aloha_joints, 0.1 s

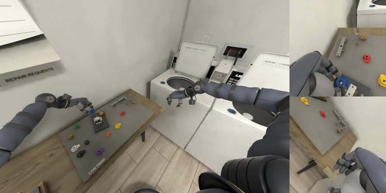R joints 103 80 -120 100 105 -36 -35, 518 -398 1014, 11 -7 -99, 73 68 3, 39, tips 15 19 125, 21 74 126, 4 74 125, -12 74 122, -28 76 110. L joints 62 36 -55 70 87 -61 2, 654 157 1028, -20 -37 -91, -89 46 1, 10, tips 15 -29 125, 15 -64 126, 7 -45 63, -10 -43 56, -22 -41 51. Torso joints 790. Base. Camera 130 -30 1511, 71 -27 -65, -35 -94 0
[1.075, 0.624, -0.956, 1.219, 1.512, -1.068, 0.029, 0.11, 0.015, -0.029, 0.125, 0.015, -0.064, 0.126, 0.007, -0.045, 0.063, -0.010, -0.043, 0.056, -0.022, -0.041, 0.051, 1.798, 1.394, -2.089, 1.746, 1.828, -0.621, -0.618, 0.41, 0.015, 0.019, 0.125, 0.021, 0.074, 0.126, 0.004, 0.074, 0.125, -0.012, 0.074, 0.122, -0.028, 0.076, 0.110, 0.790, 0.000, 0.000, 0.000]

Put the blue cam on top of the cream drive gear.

[1.081, 0.587, -0.973, 1.178, 1.417, -0.996, 0.162, 0.00, 0.016, -0.047, 0.119, 0.018, -0.045, 0.119, 0.007, -0.045, 0.063, -0.010, -0.043, 0.056, -0.021, -0.041, 0.052, 1.798, 1.394, -2.089, 1.747, 1.827, -0.621, -0.616, 0.41, 0.015, 0.019, 0.125, 0.021, 0.075, 0.126, 0.004, 0.074, 0.125, -0.012, 0.074, 0.122, -0.028, 0.076, 0.110, 0.790, 0.000, 0.000, 0.000]
